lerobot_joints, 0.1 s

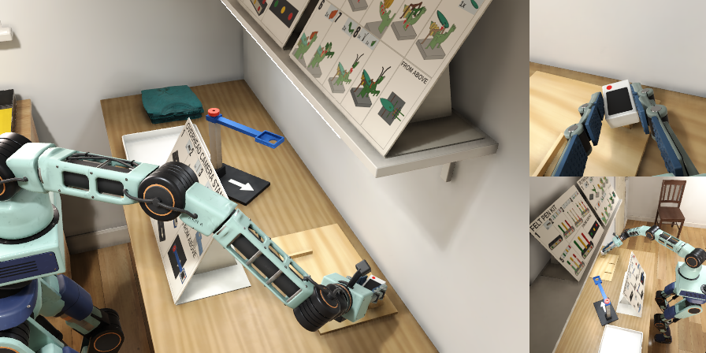R joints 34 82 -13 45 -94 -64 -118, 748 -280 843, 72 48 -51, 55 -83 0, 39. Torso joints 375. Base. Camera 225 -1049 1788, 27 77 -58, 95 -32 0
{"j1.pos": 33.7, "j2.pos": 82.4, "j3.pos": -12.8, "j4.pos": 44.8, "j5.pos": -94.3, "j6.pos": -64.1, "j7.pos": -118.1, "grip.pos": 28, "t1.pos": 375.1, "forward.pos": 0.0, "left.pos": 0.0, "turn_left.pos": 0.0}

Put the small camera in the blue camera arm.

{"j1.pos": 30.6, "j2.pos": 75.4, "j3.pos": -15.0, "j4.pos": 51.4, "j5.pos": -96.2, "j6.pos": -63.3, "j7.pos": -112.1, "grip.pos": 22, "t1.pos": 375.2, "forward.pos": -0.1, "left.pos": 0.0, "turn_left.pos": 0.0}
